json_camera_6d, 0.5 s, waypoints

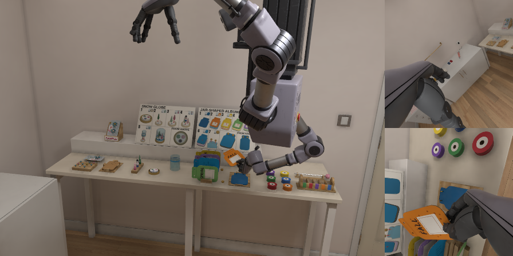R 281 213 1993, -63 -10 77, 46 75 47, 0, tips 15 43 122, 21 54 124, 5 53 123, -12 43 56, -28 40 51. L -98 -260 948, -2 96 29, 93 13 -35, 96, tips 15 12 123, 26 -105 124, 5 -106 125, -16 -106 122, -40 -102 103. Base. Camera 1783, 2 -96 -29
{"right": {"position": [0.281, 0.213, 1.993], "rotation": [0.625, -0.649, 0.433, 0.458, 0.754, 0.470], "gripper": 0.000, "thumb": [0.015, 0.043, 0.122], "index": [0.021, 0.054, 0.124], "middle": [0.005, 0.053, 0.123], "ring": [-0.012, 0.043, 0.056], "little": [-0.028, 0.040, 0.051]}, "left": {"position": [-0.098, -0.260, 0.948], "rotation": [0.375, -0.262, 0.889, 0.927, 0.130, -0.352], "gripper": 0.096, "thumb": [0.015, 0.012, 0.123], "index": [0.026, -0.105, 0.124], "middle": [0.005, -0.106, 0.125], "ring": [-0.016, -0.106, 0.122], "little": [-0.040, -0.102, 0.103]}, "base": [0.000, 0.000, 0.000]}

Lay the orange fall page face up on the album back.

{"right": {"position": [0.289, 0.269, 2.005], "rotation": [0.915, -0.183, 0.361, 0.147, 0.981, 0.125], "gripper": 0.000, "thumb": [0.019, 0.070, 0.108], "index": [0.020, 0.040, 0.117], "middle": [0.005, 0.043, 0.117], "ring": [-0.012, 0.043, 0.056], "little": [-0.028, 0.040, 0.051]}, "left": {"position": [-0.098, -0.260, 0.948], "rotation": [0.375, -0.262, 0.889, 0.927, 0.130, -0.352], "gripper": 0.096, "thumb": [0.015, 0.012, 0.123], "index": [0.026, -0.105, 0.124], "middle": [0.005, -0.106, 0.125], "ring": [-0.016, -0.106, 0.122], "little": [-0.040, -0.102, 0.103]}, "base": [0.000, 0.000, 0.000]}
